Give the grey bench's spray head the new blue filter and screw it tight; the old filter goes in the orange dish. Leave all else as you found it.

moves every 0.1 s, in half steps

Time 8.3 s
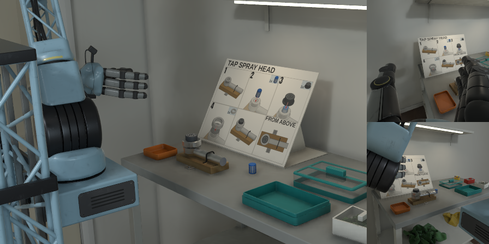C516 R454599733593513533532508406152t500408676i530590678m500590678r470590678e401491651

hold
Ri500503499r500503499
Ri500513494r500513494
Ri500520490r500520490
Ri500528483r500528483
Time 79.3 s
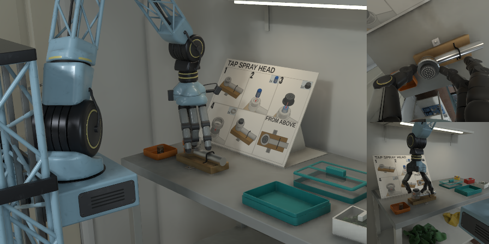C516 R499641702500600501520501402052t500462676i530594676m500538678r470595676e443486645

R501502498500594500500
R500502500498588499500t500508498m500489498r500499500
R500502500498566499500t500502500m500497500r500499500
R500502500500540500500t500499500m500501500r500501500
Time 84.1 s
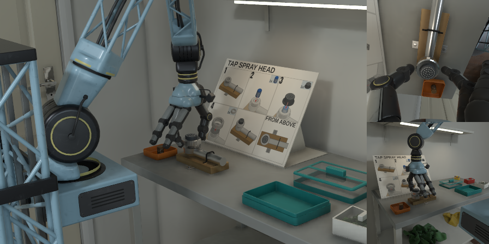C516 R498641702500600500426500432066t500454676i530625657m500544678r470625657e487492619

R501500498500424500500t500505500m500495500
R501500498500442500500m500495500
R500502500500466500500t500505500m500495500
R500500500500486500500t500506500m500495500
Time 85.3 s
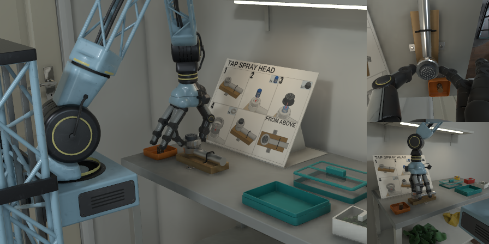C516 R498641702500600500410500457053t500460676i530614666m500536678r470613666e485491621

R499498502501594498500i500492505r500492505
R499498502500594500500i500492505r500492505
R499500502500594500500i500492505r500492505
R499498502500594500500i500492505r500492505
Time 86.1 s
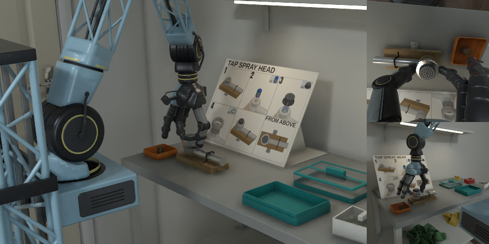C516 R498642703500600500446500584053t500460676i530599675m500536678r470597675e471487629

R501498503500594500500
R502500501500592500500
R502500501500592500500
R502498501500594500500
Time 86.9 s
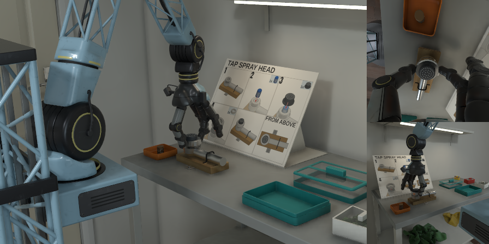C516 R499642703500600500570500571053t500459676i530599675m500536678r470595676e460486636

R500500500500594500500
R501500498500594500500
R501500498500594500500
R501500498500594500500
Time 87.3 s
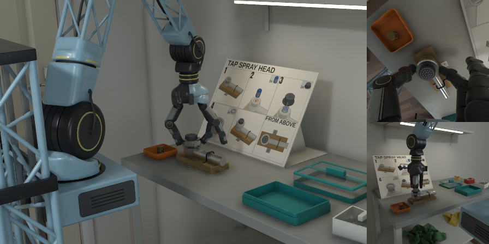C516 R499642702500600500600500498053t500460676i530599675m500536678r470595676e455486639

R501500498500594500500
R500500500500594500500
R500500500500594500500
R498500499500594500500
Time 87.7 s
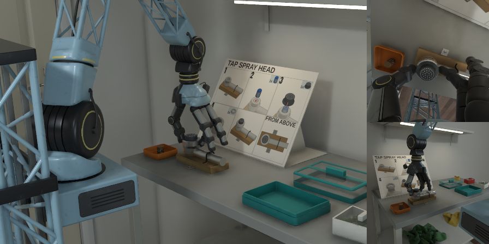C516 R499642702500600500574500433053t500460676i530599675m500536678r470595676e450486642

R498500499500594500500
R498500499500594500500
R498500499500594500500e466506523
R498500499500594500500
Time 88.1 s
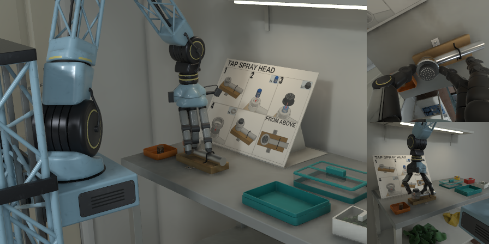C516 R499642702500600500511500401053t500460676i530599675m500536678r470595676e444487646

R498500499500594500500
R500500500500594500500t500510498i500499500m500486496
R498500499500578500500t500505499m500493498
R498500499500552500500t500500499i500501500m500500501
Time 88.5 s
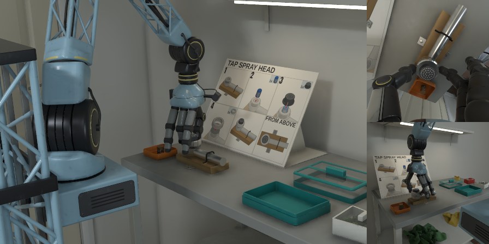C516 R499642702500600500454500411053t500460676i530598675m500536678r470595676e438488651

R500500500500526500500t500499500i500501500m500501500
R500500500500510500500
Rt500499500m500501500
Rt500499500m500501500
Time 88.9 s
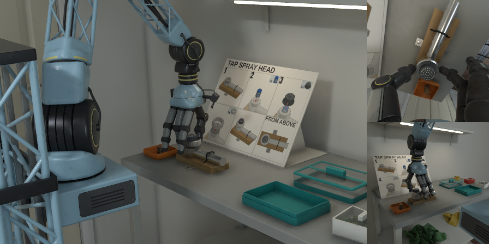C516 R498642702500600500443500418057t500458676i530599675m500538678r470595676e436489651

Rt500495500i500503498m500506500r500504498
Rt500494500i500513492r500515492
Rt500496500i500519487r500520489
Rt500499500i500519487r500519488
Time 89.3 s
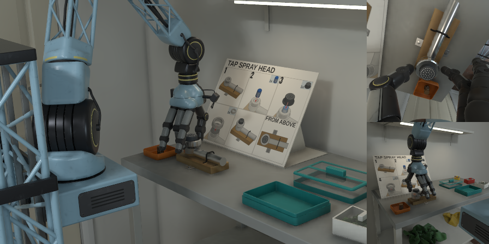C516 R498642702500600500443500418067t500453676i530613666m500543678r470611668e436489651

R500500500500484500500i500513490r500515489
R500500500500460500500i500508494r500510492
R503498499500436500500i500503497r500507494
R503498499500416500500i500505496
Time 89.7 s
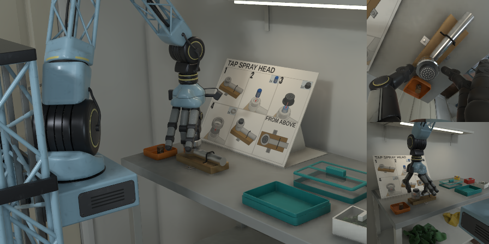C516 R499642702500600500469500405067t500454676i530621660m500544678r470623659e439488650

R500500500500406500500
R500500500500406500500
R500500500500408500500i500501499
R502500501500408500500
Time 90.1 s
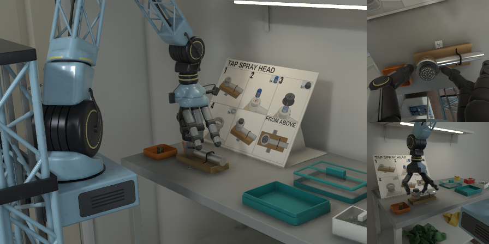C516 R499642702500600500547500411067t500454676i530625657m500544678r470624657e445487646

R502500501500410500500
R500498500500410500500
R500498500500408500500
R500500500500408500500
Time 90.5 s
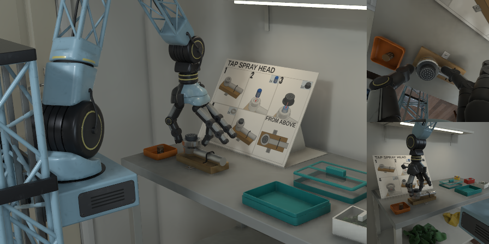C516 R499642702500600500589500455067t500454676i530625657m500544678r470624657e450486642

R502500501500410500500
R502500501500410500500
R500498500500408500500
R500498500499408502500
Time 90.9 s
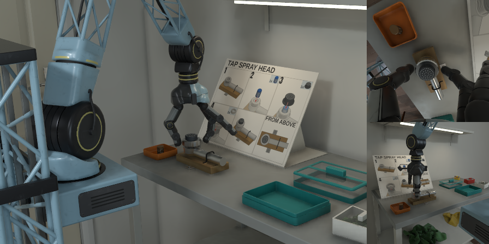C516 R499642703501600500595499532067t500454676i530625657m500544678r470624657e455486639

R500500500499408502500
R500502500500410500500
R497500501500410500500
R497498501500408500500
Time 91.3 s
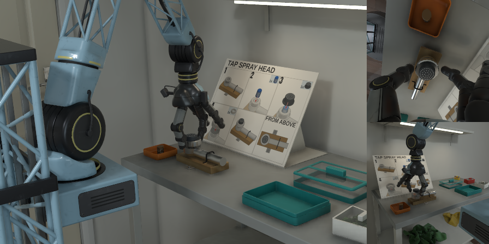C516 R498642703500600500552500585067t500454676i530625657m500544678r470624657e460486636

R500500500500408500500
R500500500499410502500
R500500500499410502500
R500500500500408500500
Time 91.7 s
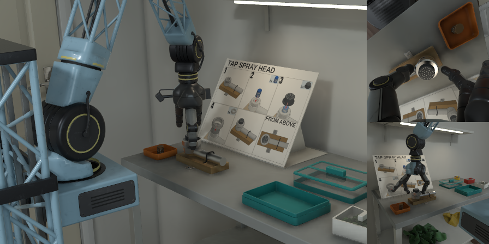C516 R498642703500600500484500599067t500454676i530625657m500544678r470624657e466486633

R498500499500408500500
R498500499500408500500
R501500498500410500500
R499500497500408500500
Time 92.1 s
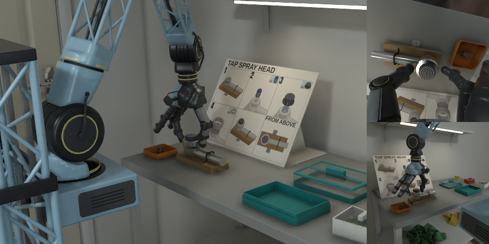C516 R498642703500600500424500565067t500454676i530625657m500544678r470624657e471487629

R499500497500406500500
R501500498500406500500
R501500498497406501500
R500500500498404499500
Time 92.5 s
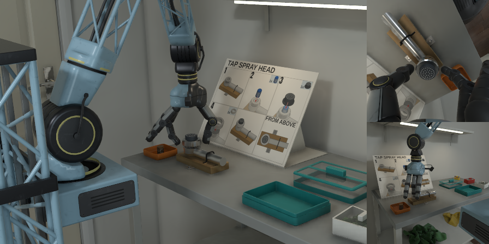C516 R498642702500600500400500498067t500454676i530625657m500544678r470624657e478488625

R500500500500404500500
R499500497500404500500
R501500498499404502500
R502500501499406502500m500499500
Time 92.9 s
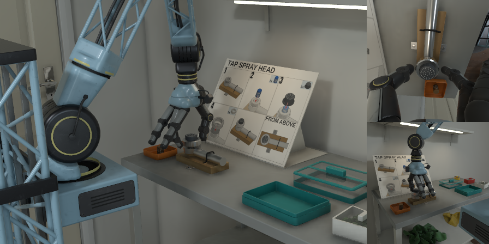C516 R498642702500600500428500431067t500454676i530625657m500544678r470624657e486491620

R503500499500418500500t500504500m500496500
R501502498500434500500t500505500m500495500
R498500499500456500500t500505500m500495500
R500500500500478500500t500505500m500495500
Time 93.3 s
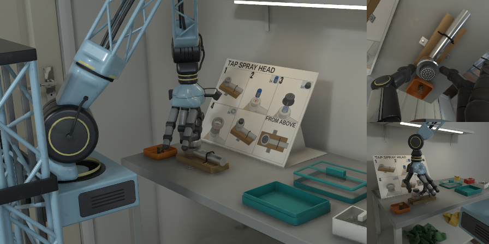C516 R498642702500600500464500407058t500458676i530625657m500539678r470624657e493494617

Rt500505500m500495500
Rt500501500m500495500
R500500500500500500500t500504499i500499501m500493498r500499501
Rt500513497i500495504m500480495r500494505
Rt500521495i500493506m500470490r500493506
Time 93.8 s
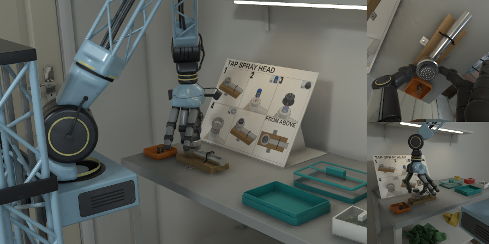C516 R498642702500600500466500406053t500459676i530624658m500536678r470623658e493494616

R500500500500514500500t500522494i500493506m500468489r500492506
R500500500500534500500t500523494i500492506m500467489r500492506
R497498501500558500500i500492506r500492506
R497498501502582501500i500492506r500492505
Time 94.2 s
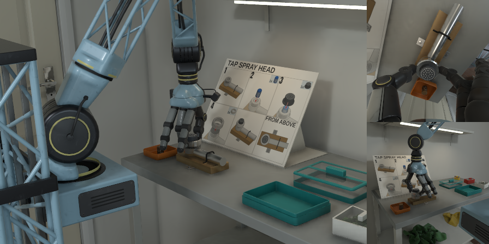C516 R498642702500600500444500417052t500461675i530614666m500536678r470613666e490493618

R497500501502594501500i500492505r500492505
R499498502500598500500i500492505r500492505
R499498502500598500500i500494504r500492505
R499498502501596498500i500493504r500492505
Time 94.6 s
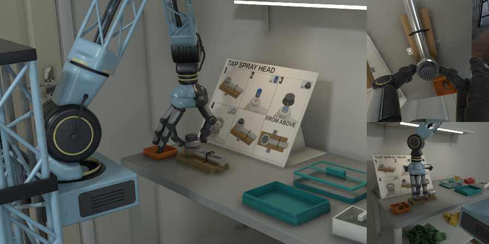C516 R498642702500600500403500476052t500461675i530605672m500536678r470604672e482490623

R499498502500594500500i500495502r500493504
R499498502500594500500i500498501
R499498502500594500500i500497501
R499498502501594498500i500496502
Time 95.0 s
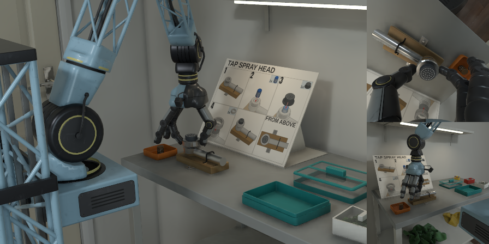C516 R498642702500600500412500547051t500460676i530601674m500535678r470597676e475488627

R501498503500594500500
R501498503500594500500
R501498503500592500500
R501498503501592498500
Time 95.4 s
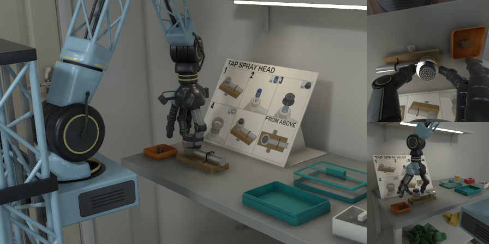C516 R498642703500600500456500590051t500460676i530597676m500535678r470597676e469487631

R501498503500594500500
R501498503500594500500
R502500501500594500500
R502498501501594498500
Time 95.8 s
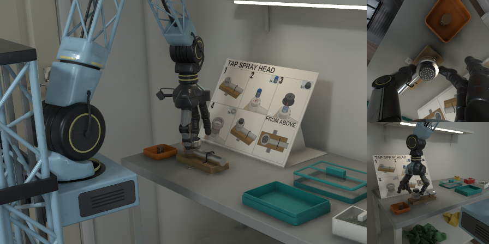C516 R498642703500600500534500594051t500460676i530597676m500535678r470597676e463486634

R502498501500594500500
R502500501500594500500
R502500501500592500500
R502498501500592500500
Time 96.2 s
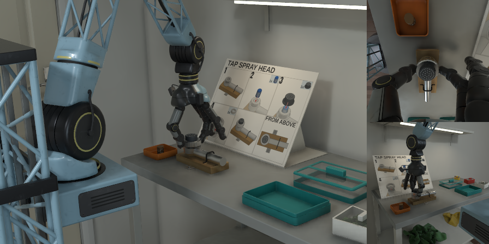C516 R499642703500600500583500556051t500460676i530597676m500535678r470597676e458486638

R503498499500594500500
R501500498500594500500
R501500498500594500500
R501498498500594500500
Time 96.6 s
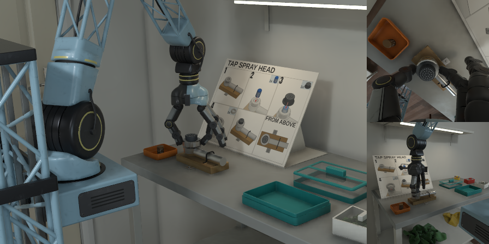C516 R499642702500600500599500488051t500460676i530597676m500535678r470597676e453486641

R501500498500594500500
R501500498500594500500
R500500500500594500500
R498500499500592500500
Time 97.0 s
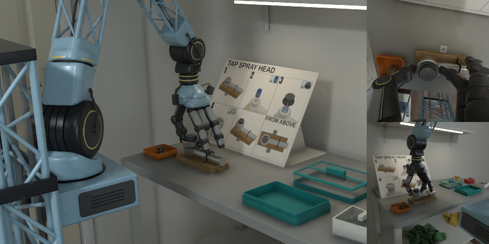C516 R499642702500600500566500425051t500461676i530597676m500535678r470597676e448486644

R498500499500582500500
R500500500500568500500
R500500500500550500500
R498500499500534500500
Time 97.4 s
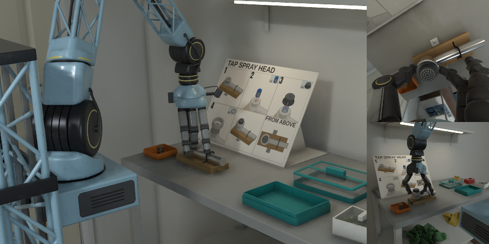C516 R499642702500600500511500401052t500461676i530597676m500536678r470597676e443487647

R500498500500528500500
R500498500500528500500
R500500500500528500500
R498500499500528500500
